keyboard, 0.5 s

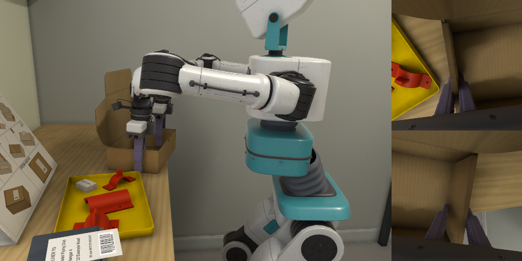R -132 371 1157, -4 99 13, 14 -12 98, 35. L -171 385 904, -5 100 1, 14 -1 99, 9. Base. Camera 1201, 1 27 96, 100 -3 0

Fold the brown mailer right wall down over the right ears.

R> x35 L> x3
